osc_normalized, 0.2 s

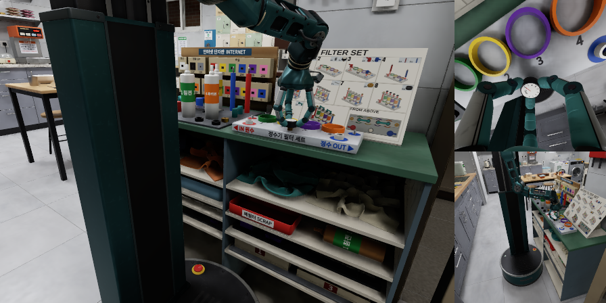R 155 344 818, -1 -1 -100, 55 -84 0, 29, tips 0 -22 151, 20 12 151, -20 11 151. Base. Camera 392 -348 983, -51 78 -35, 83 56 2

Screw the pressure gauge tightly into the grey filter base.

[0.000, 0.000, 0.000, 0.003, -0.004, -0.529, 0.79, 0.000, -0.093, 0.044, 0.109, 0.062, 0.063, -0.115, 0.065, 0.069, 0.000, 0.000, 0.000]
